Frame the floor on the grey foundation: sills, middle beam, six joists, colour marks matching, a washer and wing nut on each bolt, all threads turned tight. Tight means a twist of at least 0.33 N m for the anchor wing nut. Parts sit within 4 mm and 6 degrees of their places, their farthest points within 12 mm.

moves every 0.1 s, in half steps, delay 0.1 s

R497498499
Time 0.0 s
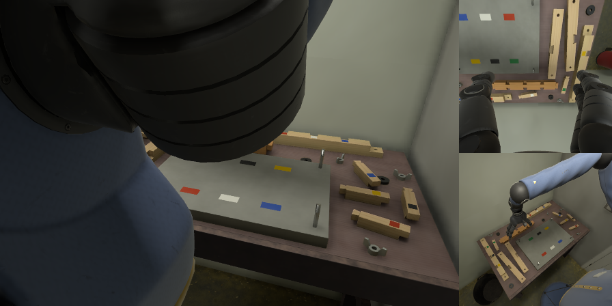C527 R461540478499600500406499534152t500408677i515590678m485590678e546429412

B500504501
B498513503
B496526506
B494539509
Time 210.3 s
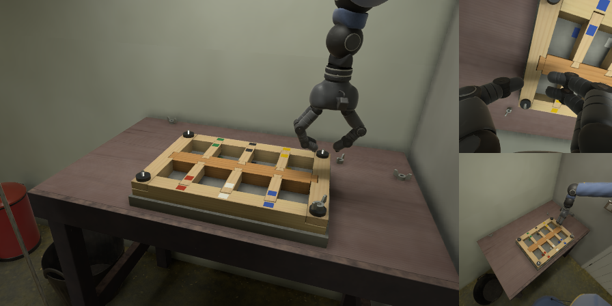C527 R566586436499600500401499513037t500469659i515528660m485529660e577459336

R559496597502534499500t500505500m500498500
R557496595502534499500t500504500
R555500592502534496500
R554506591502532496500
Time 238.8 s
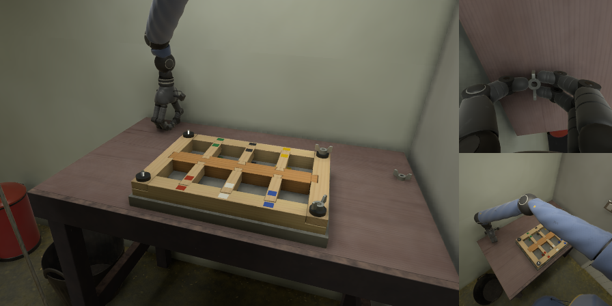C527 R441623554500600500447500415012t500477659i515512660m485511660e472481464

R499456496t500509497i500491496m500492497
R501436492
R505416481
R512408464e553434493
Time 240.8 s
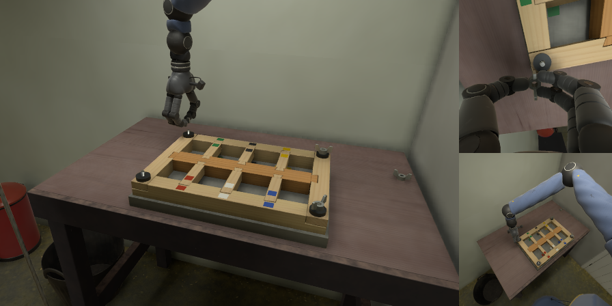C527 R464598500500600501448501415011t500478658i515512661m485511661e530455435

R497498497
hold
hold
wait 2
R497498500
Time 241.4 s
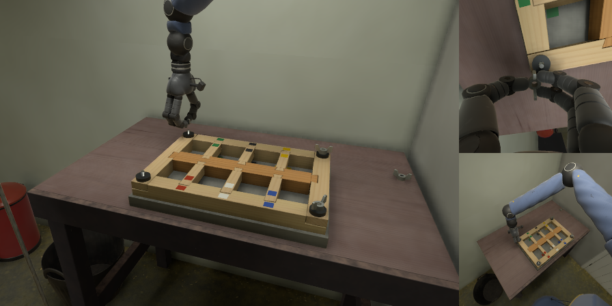C527 R464598500500600500448500415010t500478658i515511661m485511661e530455435

hold
hold
hold
R504498489498500504500
R512498480497500505500e519502485
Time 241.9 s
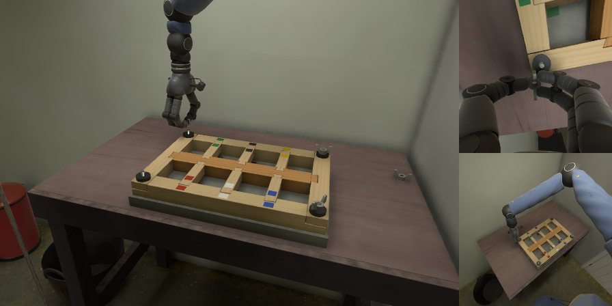C527 R464598500500600500448500415010t500478658i515511661m485511661e530455435

R520500471495500509500e528502477
R517500470495500509500
R512502477496500508500
R503508487498500504500
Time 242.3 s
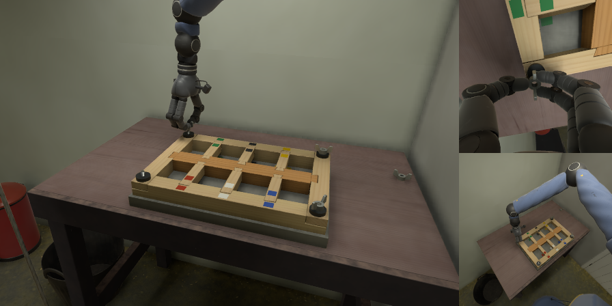C527 R467599495494600497448495415010t500478658i515511661m485511661e535455430

R499508496
R497510500
R497514500
R499516498
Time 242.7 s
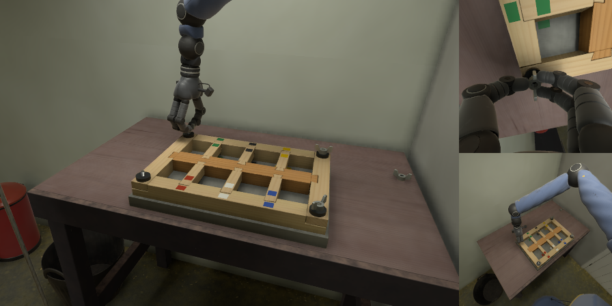C527 R468600494493600496448493415010t500478658i515511660m485511660e536456429

hold
R496502498
hold
hold
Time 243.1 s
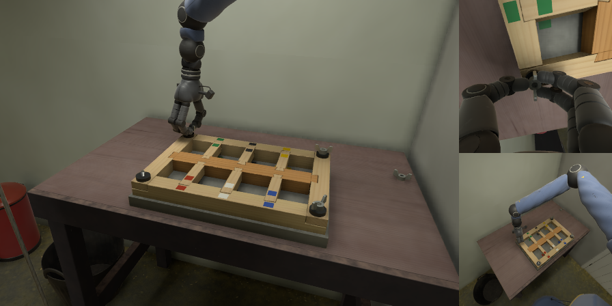C527 R468602494492600496448493415009t500478658i515510660m485510660e536457429

R494502499497524500500
R494502499496550498500
R494502499495576497500e502526499
R496502501493594495500
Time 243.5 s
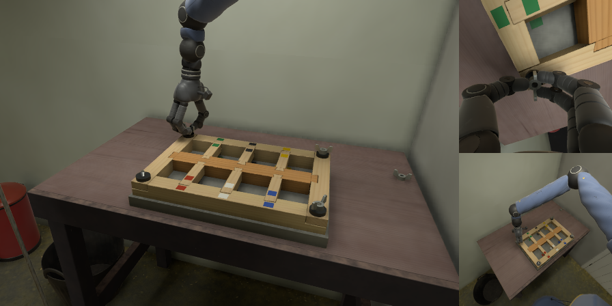C527 R468602494492600496430492429009t500478658i515510660m485510660e537459428

R496502501491606495500
R496502501491608495500e504536492
R496502501491606495500
R498502501491604495500e502530493
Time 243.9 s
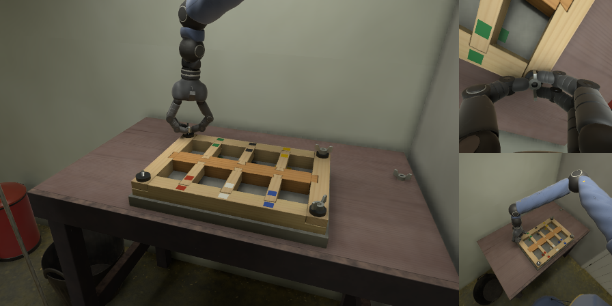C527 R468602494492600497400492494010t500478658i515511660m485510660e538465426

R498502501492602496500
R497502500492602496500e504528492
R499502498491600495500t500506499i500494496m500494498
R499502498492584496500t500502499i500498498m500498499
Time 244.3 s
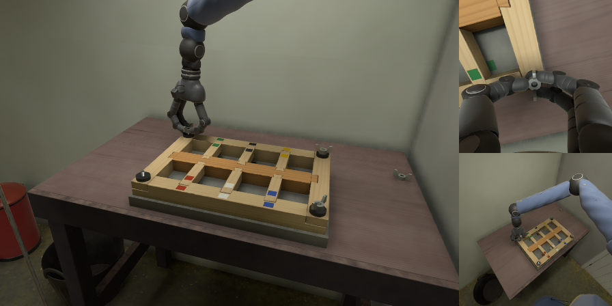C527 R468602494492600497422496563010t500478658i515510661m485510659e540470424

R499500498495564497500t500500499i500501500m500501500
R499500498496538498500t500498499i500503500m500502500
Rt500497500i500504500m500503501
Rt500496500i500505500m500504501
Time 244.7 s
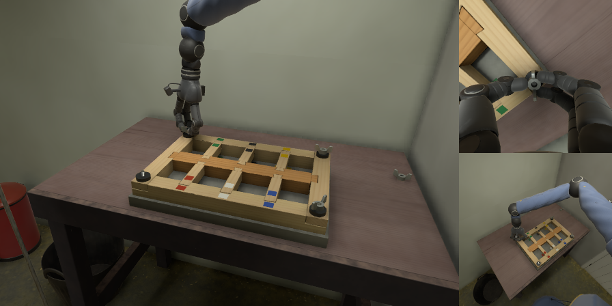C527 R468602494493600496452500587014t500476658i515512660m485512659e540474423

Rt500489501i500516500m500517501
Rt500486505i500523502m500524503
Rt500485513i500523509m500523509
Rt500491510m500514508
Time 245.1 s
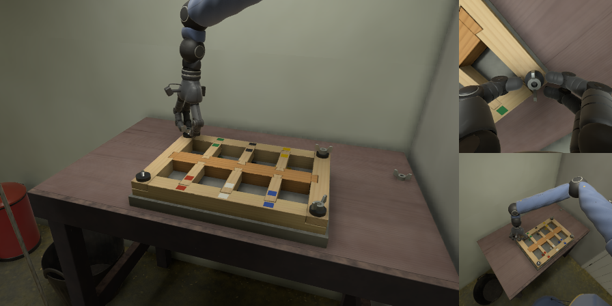C527 R469603494493600496452500588044t500464661i515530662m485530662e540474423

Rt500496504m500507506
Rt500499500i500502502
R494498499502500499500
R479490506506502492500t500501499e486494517
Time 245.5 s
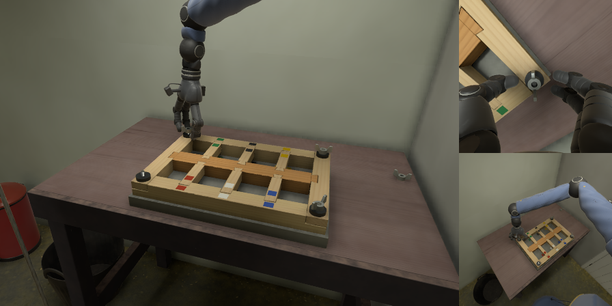C527 R469602494493600496452500588061t500457669i515541670m485541669e540474423

R462482513509502485500e468486537
R451476516505502488500t500501500
R453474518502504493500
R463482533t500499500
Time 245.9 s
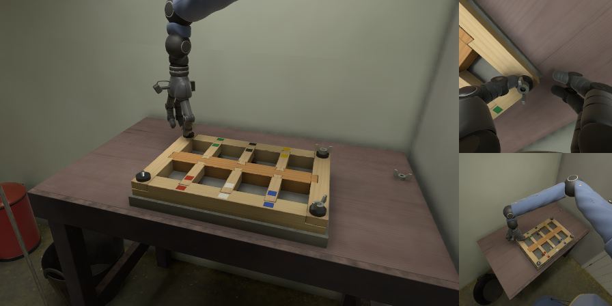C527 R461599497500600500453500588061t500458668i515541670m485541669e535472429

R472490551500504500500
R501496558500506500500
R529496551t500503499
R554496528503504500500t500504500
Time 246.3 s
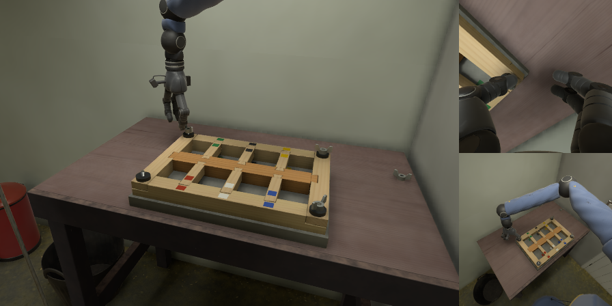C527 R459598508500600500456500590063t500455668i515541670m485541669e528472435

R562496500503504500500t500504500e529494476
R556500467500504500500
R534500444500504500500
R502500436500504500500t500498500
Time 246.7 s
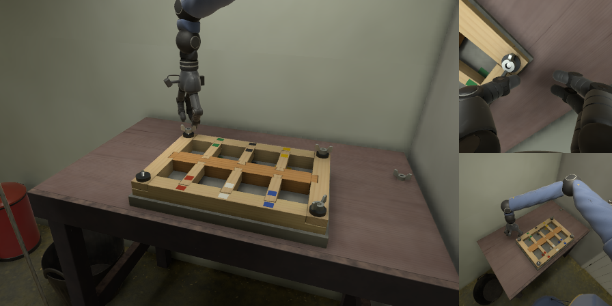C527 R470598507500600500459500591058t500461668i515541670m485541669e533470431

R470498442500504500500
R445498467500504500500t500497501
R435498494500506500500t500496501e473508524
R443498526e459504539
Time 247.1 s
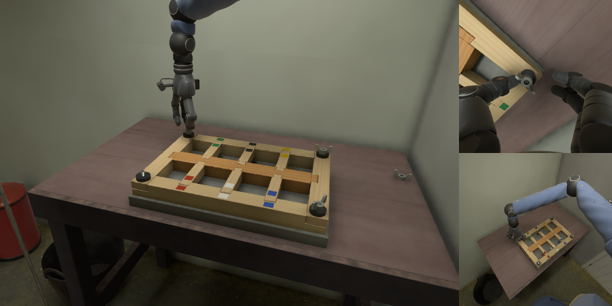C527 R464598497500600500462499592060t500458668i515541670m485541669e537472427

R462498549500504500500e456502541
R494498559500506500500
R523496556t500502500
R549496535502506499500
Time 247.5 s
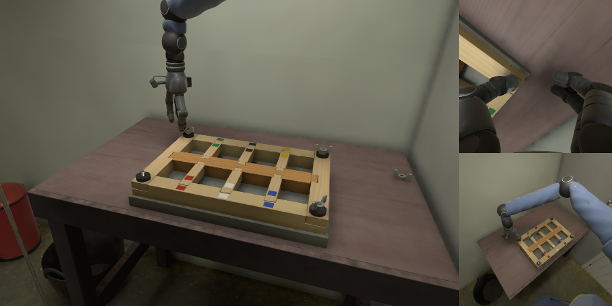C527 R459599507500600500466500594064t500454669i515541670m485541669e529472434

R562496509t500504499
R561496476502504499500
R542498450500504500500
R512500436500504500500e538502461
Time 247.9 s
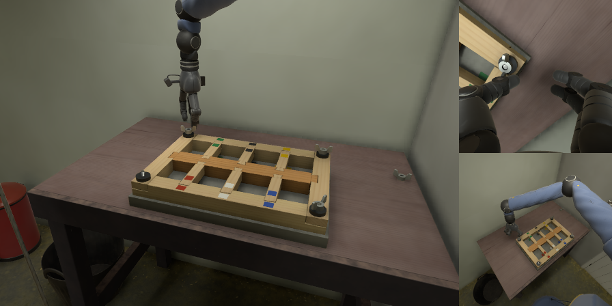C527 R471598508500600500469500595059t500460668i515541670m485541669e532472431

R481498438500504500500e521504478
R453498458500504500500e497504503
R436498485500504500500t500498500
R439498517500504500500t500498501
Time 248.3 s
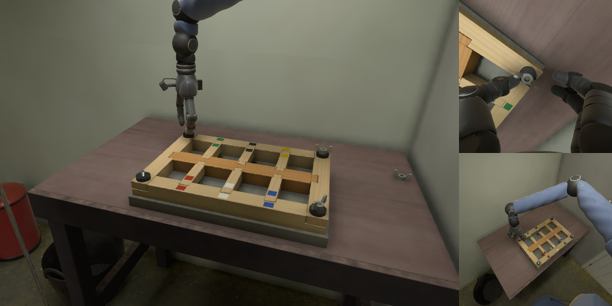C527 R466599498500600500472500596059t500459668i515541670m485541669e537472426

R455498542500506500500t500498500
R484498557500506500500
R514498558500504500500t500501500
R541496541500504500500
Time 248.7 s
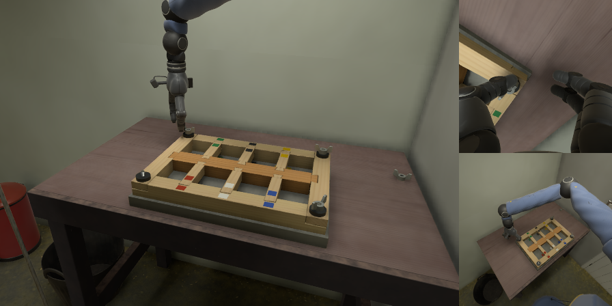C527 R460599507500600500475500597064t500454669i515541670m485541669e530474433

R561496517502506499500t500504500e517494486
R563498485e534492469
R550498457500504500500t500503500
R519498438500504500500
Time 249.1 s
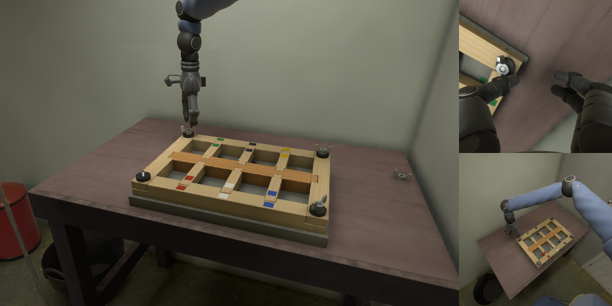C527 R471599509500600500478500598059t500459668i515541670m485541669e532472431

R491498435t500499500
R459498450502504499500t500497500
R440498477500506500500
R437500508t500496500e467510532
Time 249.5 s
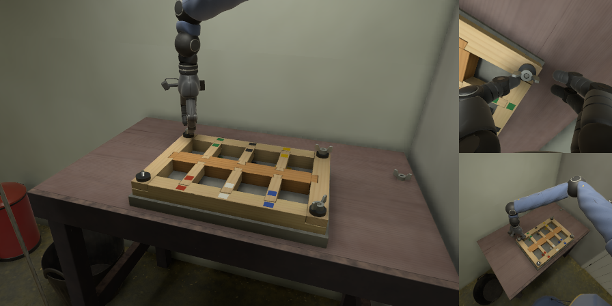C527 R468599498500600501482499598058t500460668i515541670m485541669e538473425

R448498535500504500500e457502543
R471496544500504500500t500499500
R493496542500506500500
R514496533500518500500t500502500
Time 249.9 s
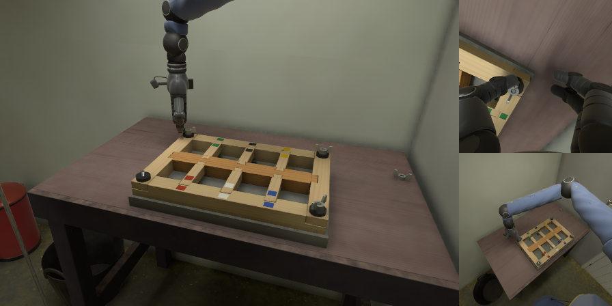C527 R460599505500600500484500599063t500455669i515541670m485541669e531474432

R523496525501530502500
R528498516503538500500t500504500
R526498510502540499500
R522496505502538499500t500505499
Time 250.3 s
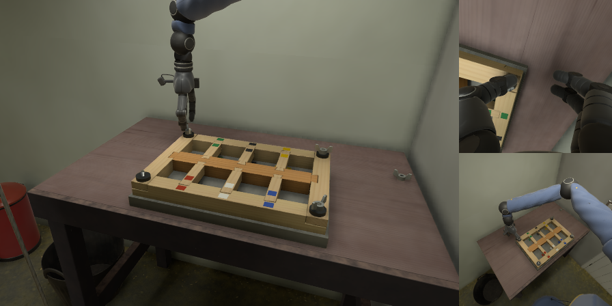C527 R465599509500600500506500600064t500455669i515541670m485541669e530475432

R521498504500536500500e508504491
R514498501500522500500t500506499
Rt500507499
hold
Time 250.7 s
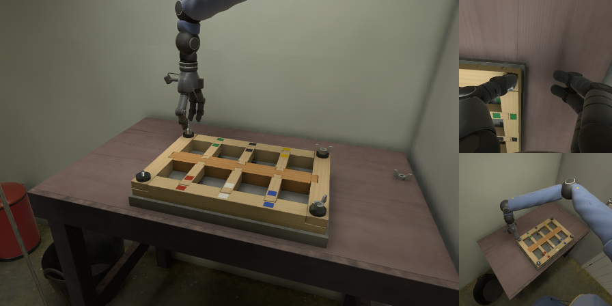C527 R468599510500600500527500596064t500454669i515541670m485541669e532476431

Rt500508498
R502496499502502499500t500508498
R513496500502514499500t500508498
R524496498500528500500t500508498
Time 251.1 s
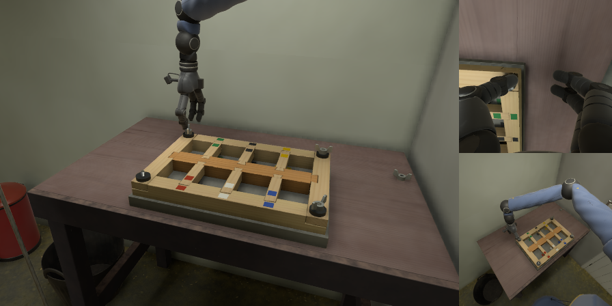C527 R469599510500600501529499596062t500456669i515541670m485541669e532476431

R529498497500532500500
R530498496500526500500t500509498
R527496496499514498500
R525496495
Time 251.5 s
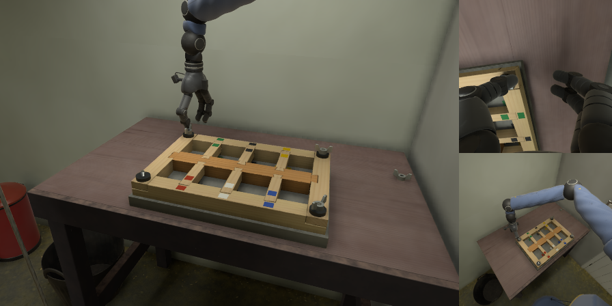C527 R473599510499600501548500588063t500456669i515541670m485541669e534478428

R517496496t500510498
hold
Rt500511497
hold
R515496496t500512497
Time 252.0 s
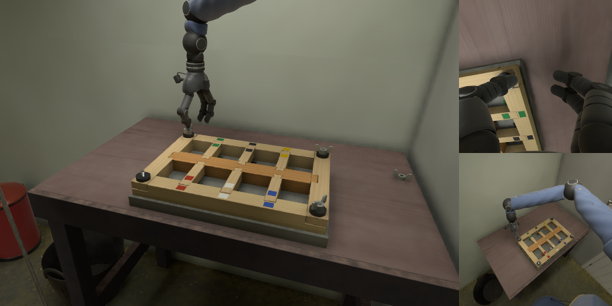C527 R474599510500600500550500586063t500455669i515541670m485541669e535478427

R521496494
R524496491t500512497
R524496491500494500500
Rt500513497
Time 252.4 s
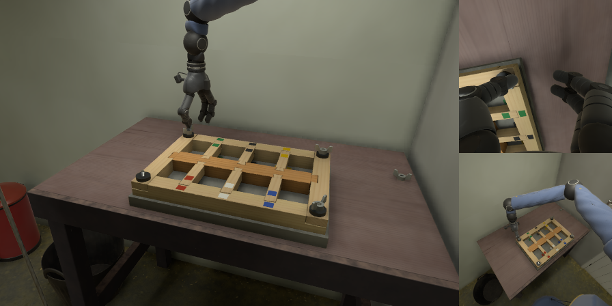C527 R475599509500600500551500586062t500456669i515541670m485541669e536478427

hold
hold
R509498498
R498498501
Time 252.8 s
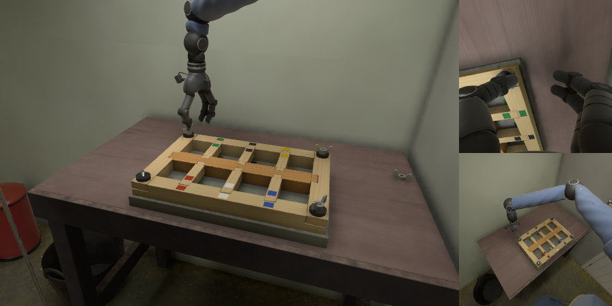C527 R475599509500600501552500585062t500456669i515541670m485541669e536478426

R488494505t500513497
R482492507
R485486504t500505498e489488515
R488478502t500495501e497488505
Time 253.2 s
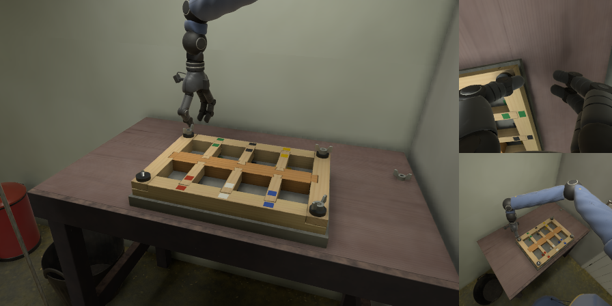C527 R474599510500600500550500587050t500469666i515541670m485541669e534478428

R493462498t500490502e503486500
R496456495t500490503e504484499
R497452497
R499458498
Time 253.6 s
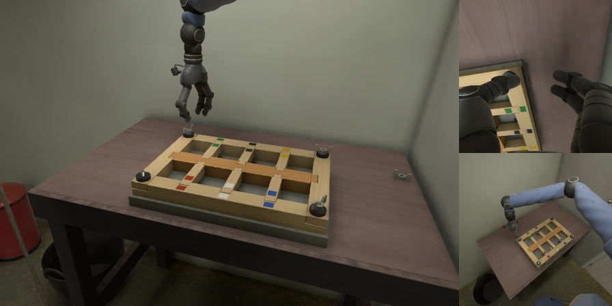C527 R472592510500600501549500587059t500459668i515541670m485541669e535474428

R499470498e501484502
R499480498e496478508
hold
hold
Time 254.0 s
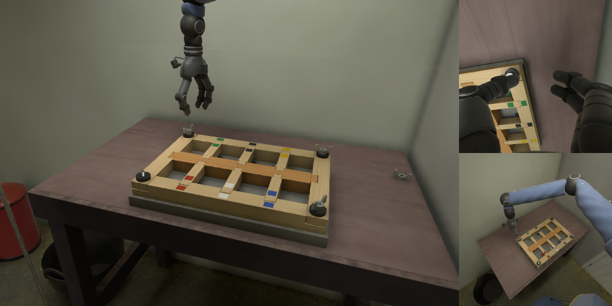C527 R473586510500600500549500587060t500458669i515541670m485541669e535470429

hold
hold
B500499500
B495493500
B487483501
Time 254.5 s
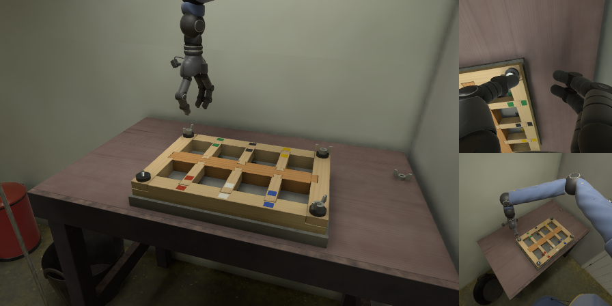C527 R473587510500600500549500587060t500458669i515541670m485541669e535469429

B480473502
B475467501
B474466501
B478471501
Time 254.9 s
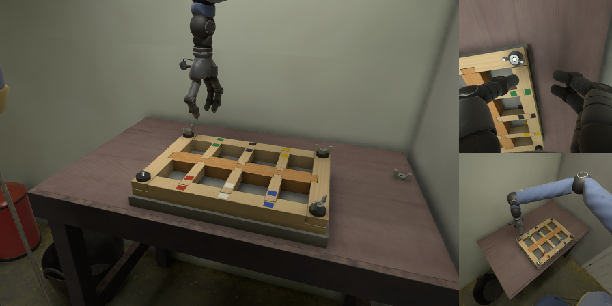C527 R483586500500600500548500588060t500458669i515541670m485541669e545469420

B486480500
hold
hold
hold
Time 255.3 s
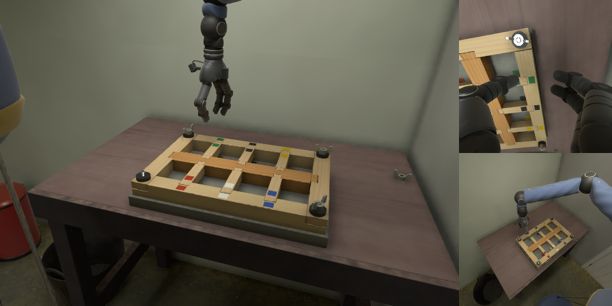C527 R489587495500600500548500588060t500458669i515541670m485541669e551469415

hold
hold
hold
hold
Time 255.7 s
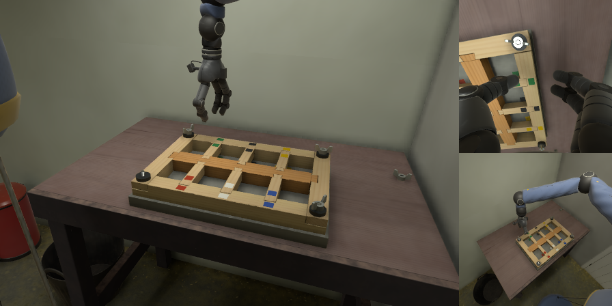C527 R489586495500600500548500588060t500458669i515541670m485541669e552469414

hold
hold
hold
R500486497t500500499i500498498m500498498
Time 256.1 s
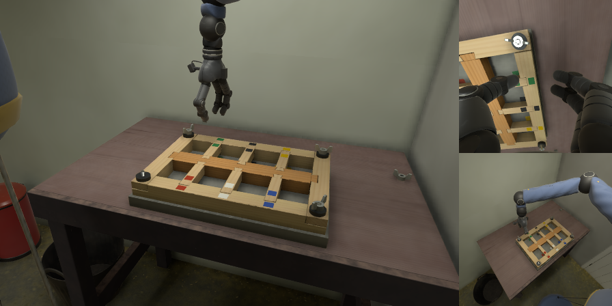C527 R488587495500600500548500588060t500458669i515541670m485541669e552469414

R508476494t500507493i500490490m500490491
R534474491t500512490i500488491m500488491e517466486
R564480484499502498500i500490494m500490494e528458474
R589482479499504498500i500492498m500492498e540472460
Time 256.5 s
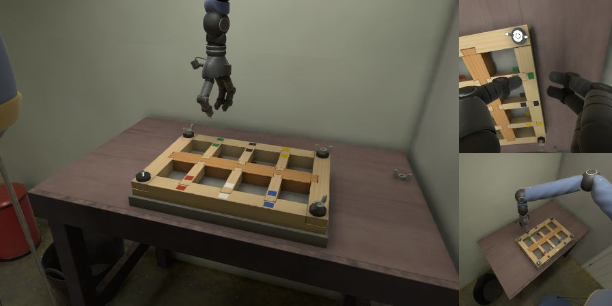C527 R493583494500600500548500588041t500467661i515531661m485531661e554466412

R602490474499504498500t500502499i500495499e545490451
R608492474499504498500t500502500e544494449
R608496474t500500501e541496449
R608496474499504498500t500504500e538498451
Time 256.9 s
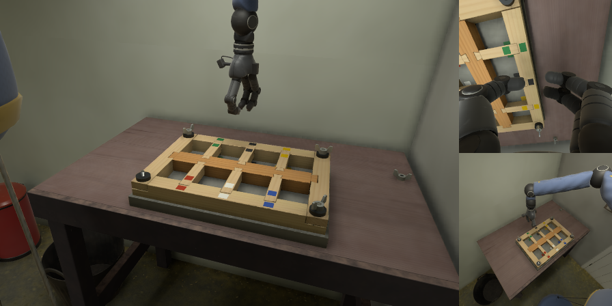C527 R515582489501600499551500586032t500471659i515525660m485525660e563461402

R606492475t500503500e535492451
R607496473500504497500
R609498473499504496500
R609498473
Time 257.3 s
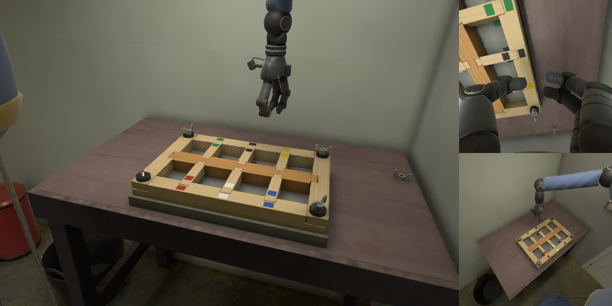C527 R538581484501600499553500585029t500474659i515525660m485524660e571459391

R609496476499502498500e522500464
R608496474499504498500e519496466
R605496474500504497500e518496468
R608494474500504497500
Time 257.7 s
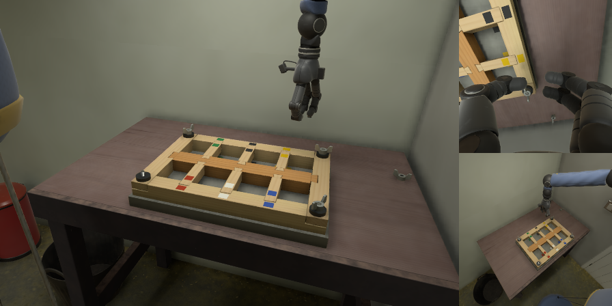C527 R561582479502600498555501584028t500474659i515525660m485524660e576459382

R608496474
R608496474499504496500
R606496475
R606496475499504496500e502502490
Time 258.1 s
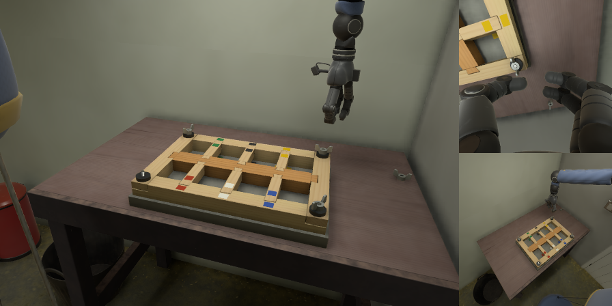C527 R584582474503600497557500582028t500474659i515525660m485524660e580458375

R607498473e502502496
R605498474500504497500e500502503
R602502474
R599510476500504497500
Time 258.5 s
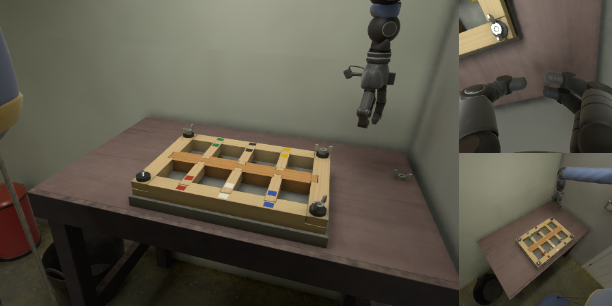C527 R607582469504600497559500581028t500474659i515525660m485524660e581458372

R592522477
R582534480499502496500
R570544482499502496500
R555554486
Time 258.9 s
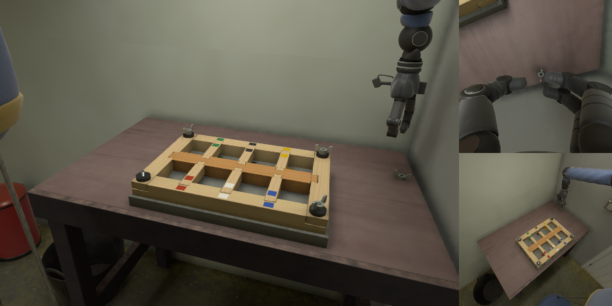C527 R627588465505600496560500580028t500474659i515525660m485524660e580462374

R544560487500502497500
R528566490
R519566492
R508562494
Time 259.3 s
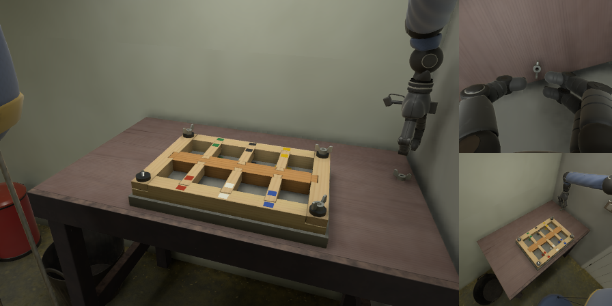C527 R636602463505600495561501579028t500474659i515525660m485524660e576470381

R503552495
R499536496
R497522497
R495508497
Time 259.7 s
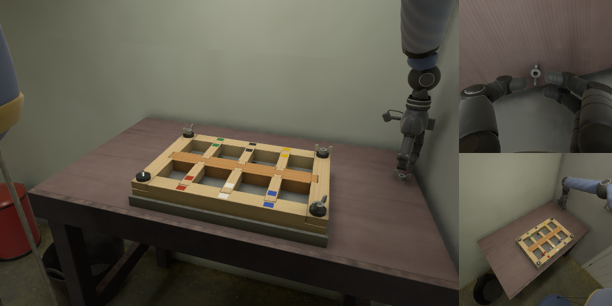C527 R638612463506600495561500579028t500474659i515525660m485524660e572479385

hold
hold
hold
R496506495
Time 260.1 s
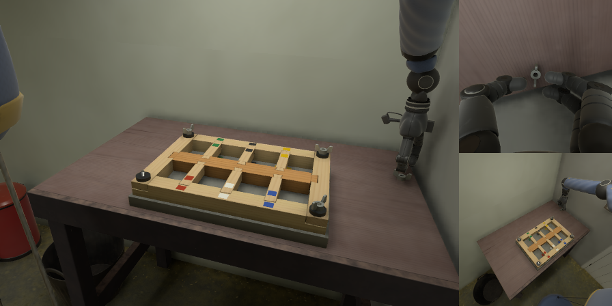C527 R637613463506600496561500579028t500474659i515525660m485524660e572480386

R496516495
R496524495
R496524495
R493526495
